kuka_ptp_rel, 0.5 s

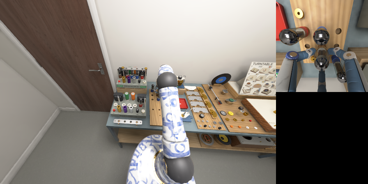R joints -10 53 -21 69 19 61 -71, 643 -16 945, 0 -1 -100, 51 86 -1, 36, tips 0 -27 146, 22 13 146, -22 13 145. Torso joints 590. Base. Head 3 48. Camera 19 155 1613, 67 4 -74, 5 -100 0

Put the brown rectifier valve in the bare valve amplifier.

PTP_REL {A1 -0.16, A2 -1.56, A3 -0.20, A4 -0.16, A5 -0.52, A6 1.63, A7 0.32}
GRIP(20.5)
SET_thumb({thumb_x 0.0, thumb_y 3.2, thumb_z -2.4})
SET_index({index_x -2.9, index_y -2.5, index_z -3.6})
SET_middle({middle_x 2.9, middle_y -1.6, middle_z -2.8})
